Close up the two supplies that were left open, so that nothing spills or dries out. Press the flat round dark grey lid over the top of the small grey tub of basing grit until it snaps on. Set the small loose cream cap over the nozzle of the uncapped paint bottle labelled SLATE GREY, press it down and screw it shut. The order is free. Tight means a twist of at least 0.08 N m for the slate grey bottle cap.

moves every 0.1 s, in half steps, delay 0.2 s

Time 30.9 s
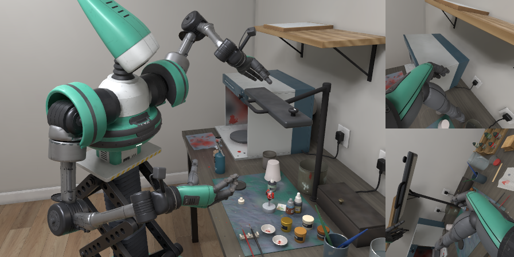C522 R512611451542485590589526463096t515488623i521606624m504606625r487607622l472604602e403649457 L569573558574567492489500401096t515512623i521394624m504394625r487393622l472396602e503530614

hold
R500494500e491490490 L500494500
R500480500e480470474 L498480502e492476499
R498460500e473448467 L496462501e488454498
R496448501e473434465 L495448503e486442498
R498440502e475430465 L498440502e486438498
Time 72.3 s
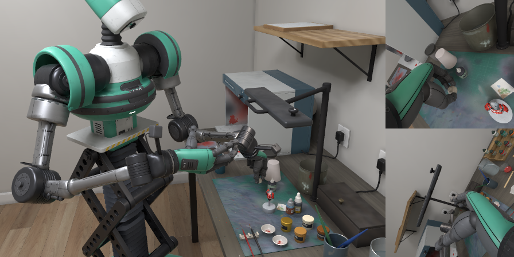C522 R512586451542485590589525463096t515488623i521606624m504606625r487607622l472604602e393614444 L561659525499600500449499414014t515468624i524440626m505439625r490459556l478458551e490622564

L534496524
L516498511500502498500
hold
L498500500
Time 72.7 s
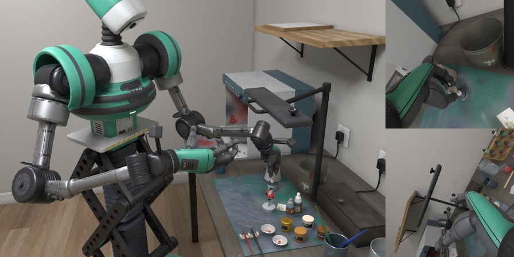C522 R512586451542485590589525463096t515488623i521606624m504606625r487607622l472604602e393614443 L572658532500600500449499414014t515468624i524440626m505439625r490457556l478458551e495621565

hold
hold
hold
L499500496
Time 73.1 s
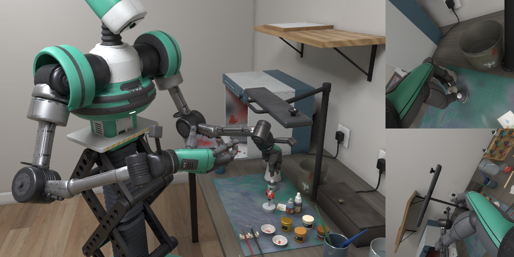C522 R512586451541485590589525463096t515488623i521606624m504606625r487607622l472604602e393614443 L572658532500600500448500414014t515468624i524440626m505439625r490457556l478458551e494621566

L495502491
L494508487
L494514489
L497520493
L498522498
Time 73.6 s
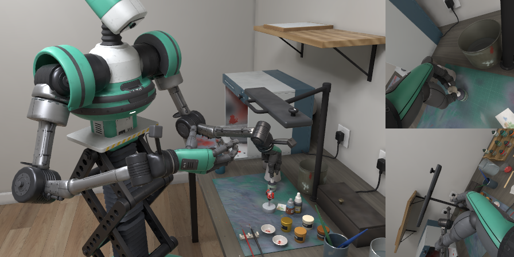C522 R512586451542485590589525463096t515488623i521606624m504606625r487607622l472604602e393614444 L571659530500600500448500414014t515468624i524440626m505439625r490457556l478458551e494621564

L498520500
L498512500500504500500
L500504500500520500500
L500502500500540500500e501502553
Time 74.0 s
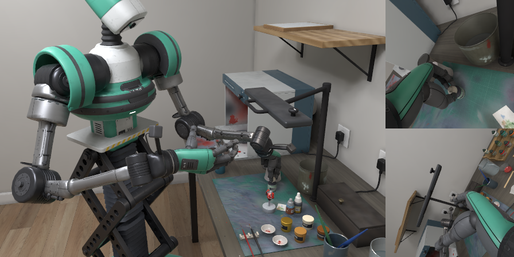C522 R512586451542485590589525463096t515488623i521606624m504606625r487607622l472604602e393614444 L571664530500600500448500414014t515468624i524440626m505439625r490457556l478458551e493621564

L500502500500552500500
L500500500500552500500
L498502500498534500500
hold
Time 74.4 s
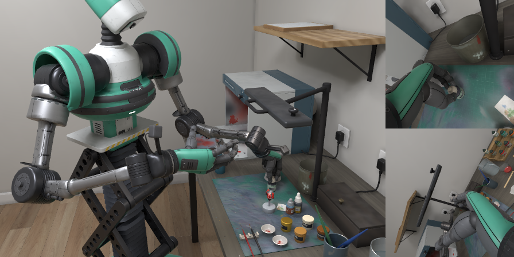C522 R512586451541485590589525463096t515488623i521606624m504606625r487607622l472604602e393613444 L571664530500600501427500432014t515468624i524441626m505439625r490457556l478458551e493622575

hold
L498506502500530500500
L493512503500564498500e495492578
L493512505500592498500e499480611
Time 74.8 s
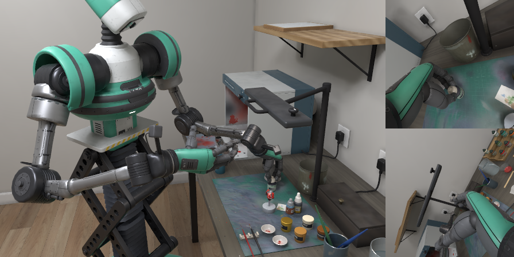C522 R512586451541485590589525463096t515488623i521606624m504606625r487607622l472604602e393613444 L571664529500600500419500441014t515468624i524441626m505439625r490457556l478458551e492622579

L493512505500606500500e510464619
L493512505500614500500e522446619
L493512505500616500500
L491512505500616500500
